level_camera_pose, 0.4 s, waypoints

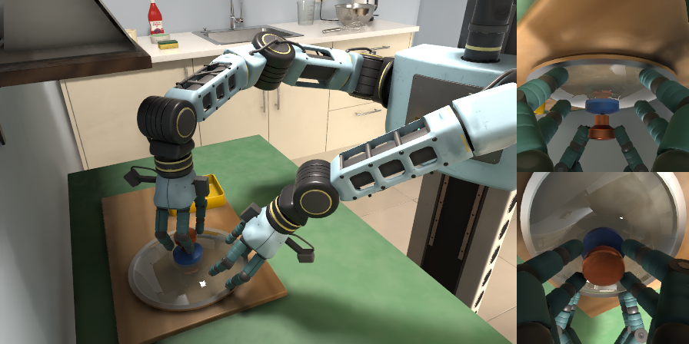R -141 426 543, 0 100 0, 19 0 98, 33, tips 19 -25 130, 19 25 131, -19 25 130, -19 -25 131. L -59 464 521, -63 76 17, -25 0 -97, 64, tips 18 41 131, 19 -40 131, -19 -42 131, -19 41 131. Base. Camera 512, -1 48 88, 100 2 0
R465606386500600500519500598033t500500500i500500500m500500500r500500500 L485616380437576517475500403064t500500500i500500500m500500500r500500500 B500500500

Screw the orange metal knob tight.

R465606386500600501487499599037t500498501i500502501m500501501r500499501 L485618380438576516474500403068t501501500i500499501
